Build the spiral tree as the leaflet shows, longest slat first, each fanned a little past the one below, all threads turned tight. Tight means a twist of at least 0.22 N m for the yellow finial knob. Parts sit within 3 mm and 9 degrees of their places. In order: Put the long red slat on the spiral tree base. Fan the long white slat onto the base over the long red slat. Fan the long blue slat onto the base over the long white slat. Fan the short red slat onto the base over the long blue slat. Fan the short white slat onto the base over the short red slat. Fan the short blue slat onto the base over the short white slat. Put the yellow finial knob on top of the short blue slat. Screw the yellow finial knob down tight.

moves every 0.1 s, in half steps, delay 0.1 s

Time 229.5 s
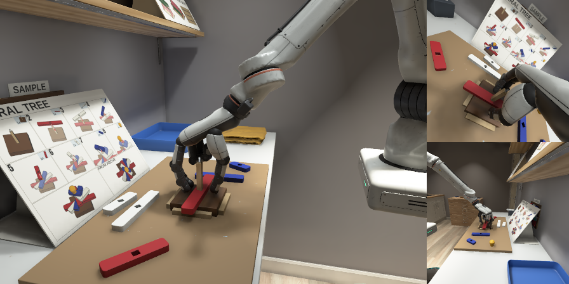C516 R494570405500600498403500526045t521533677i534600678m509599678r486560586l469557579e605442424

R502462501502500501500r500497505l501499505
R502430501504500500500r500498505
R502404501r500500503l501500502
R494388498r500500503
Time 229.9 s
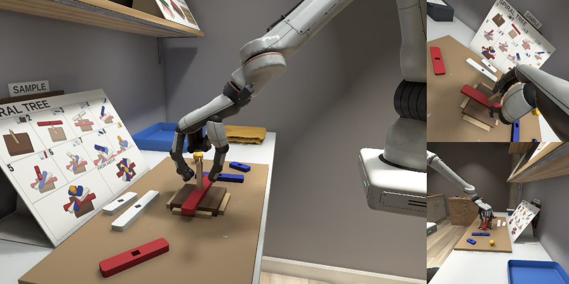C516 R494561405500600500403500526038t521537676i534596678m509596678r486557592l469556584e609440425

R481386493
R455412482
R420446468
R400484460500502500500
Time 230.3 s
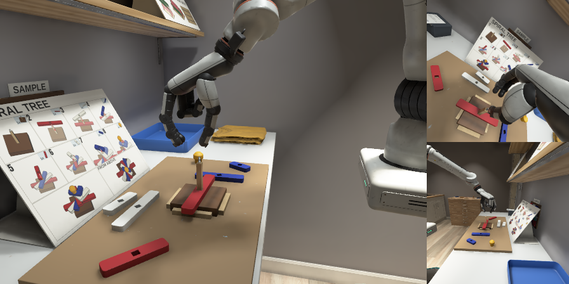C516 R487539402500600500404500526038t521537676i534596678m509596678r486557594l470556585e614438426

R396516459
R409546464
R433578473
R455602482499502504500
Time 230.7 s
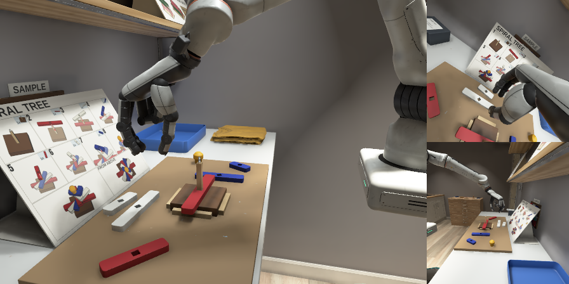C516 R466545394501600501404501527038t522537676i534596678m509596678r486557594l470556585e595448420

R474610490
R487602495
R496580499
R502548501
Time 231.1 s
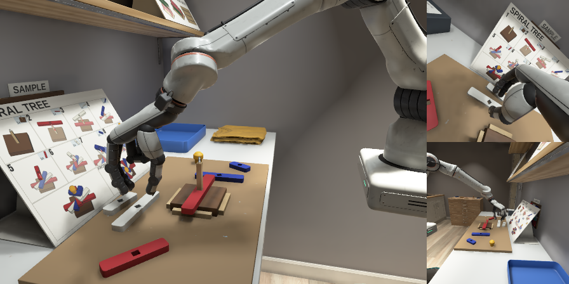C516 R460567391501600500404501528038t522537676i534596678m509596678r486557594l470556585e583458416

hold
hold
R503498503
hold
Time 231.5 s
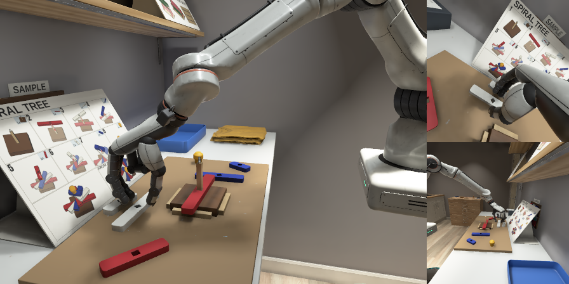C516 R460571391500600500404500528038t522537676i534596678m509596678r486557594l470556585e581460415

R502504501
R503510499
R504512500
R506506500
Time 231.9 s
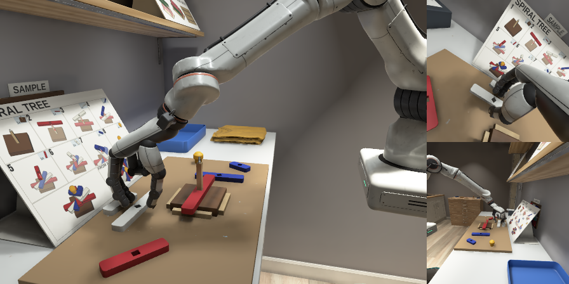C516 R460573391500600500404500528038t522537676i534596678m509596678r486557594l470556585e580460415

R514498497
R526496493
R526502495t500504500i500495500m500495500
R513512499
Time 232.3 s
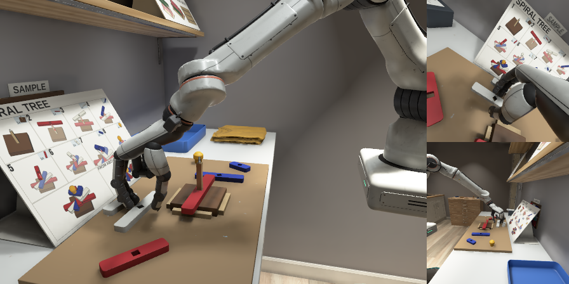C516 R463574390499600500404499528038t522537676i534596678m509596678r486557594l470556585e582459415

R502514501i500501500m500494500
Rt500503501m500499500
R502500501t500503500m500501500
Rt500504500i500501500
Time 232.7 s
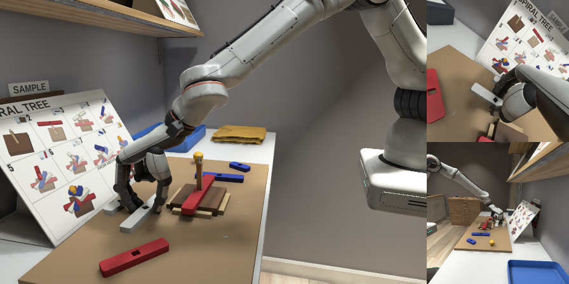C516 R464576390500600500404500528031t522541677i534596678m509591678r486557594l470556585e582459414

Rt500506500
hold
Rt500506500
Rt500508499
Rt500508499
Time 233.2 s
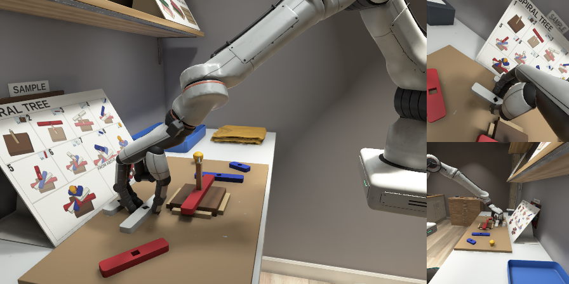C516 R464576390500600500404500528030t521543678i534596678m509592678r486557594l470556585e582459414

R503490503500498500500t500503499m500499500
R503470503500494500500t501516495i499493498m500492497r500501498l500500498
R510442506502486501500t503528489i498486496m500484493r500500496l500500496
R522420509500476500500t504538484i498481495m499479491r500500496l501500496
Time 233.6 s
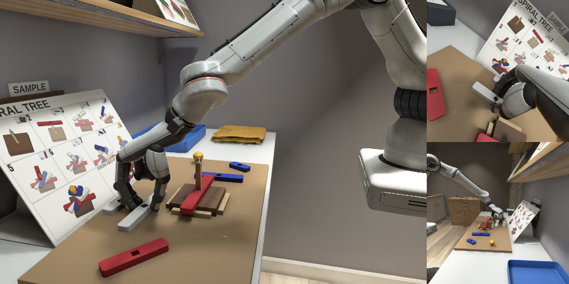C516 R464574390500600500403500526025t522548677i534595678m509593679r486557593l470556585e583458415

R535414514500470500500i498482495m499479491r500500496l501501496
R546418520500466500500r500500496l501501496
R557430525498464499500t502533486i498487496m499477490r500500496
R562438529498466499500i498485495m499479491r500501496l500501497
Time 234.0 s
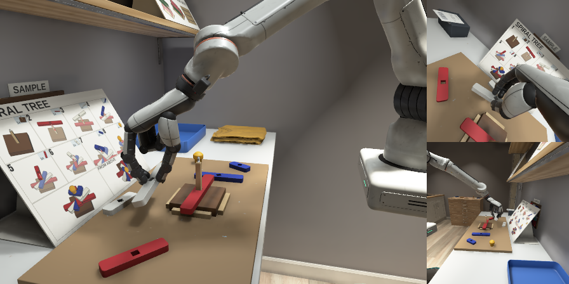C516 R472555393499600501400499502013t521557674i533590677m509592679r486557587l470557579e598446423

R569444532498466499500t505527489i498484495m499478490r500501496l500501497
R575450532499468497500
R572464531499472497500m499477489r499501496l500501497
R556488522499480497500
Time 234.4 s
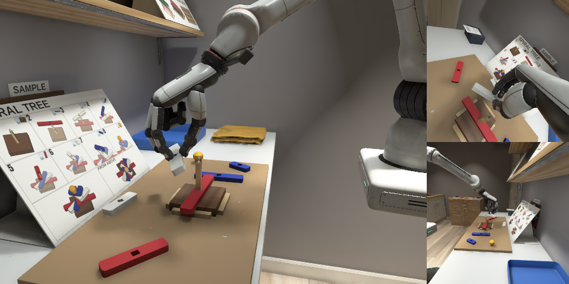C516 R485545399499600501402499480012t520558674i533590677m509593679r487558583l470558575e610440428

R535508514499490497500
R516510508499496497500t506526489m499477488r500502499l500501498
R505502504
hold
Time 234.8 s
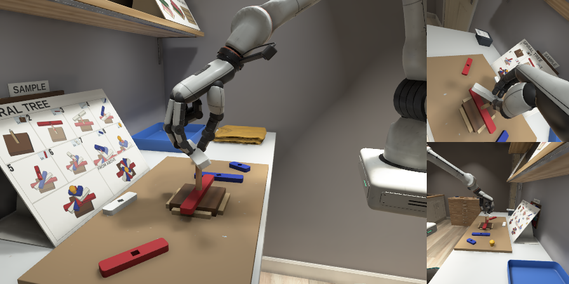C516 R493545402499600500405499470013t520557674i534590677m509593679r486559580l469559573e616437430

Rm498476488r499502499
R497496507
R484492518499502497500
R465504534499506497500
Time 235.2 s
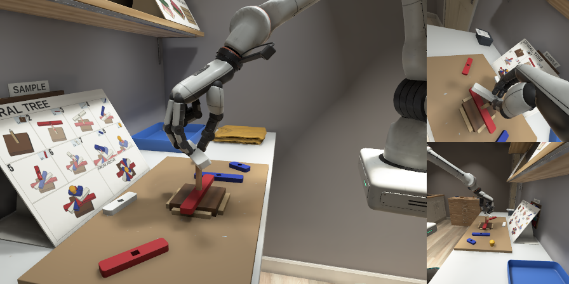C516 R492545402499600500405500470013t520557674i534590677m510593679r485561579l469560572e616438430

R446532550500510500500t506525490
R436558563500512500500
R434570564499512502500
R436572563501514503500
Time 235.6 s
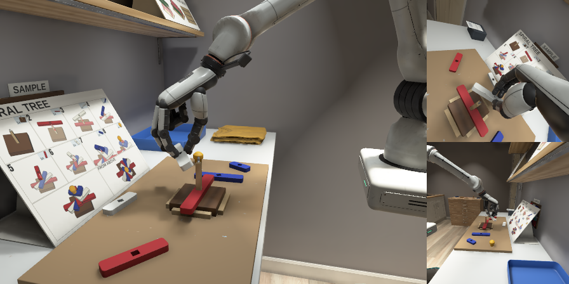C516 R482551412502600500403501476013t520557674i533589677m509592679r485561579l469560572e605442431

R439574562501514503500
R446566554500512504500m498476487
R460556540500508504500
R478538523
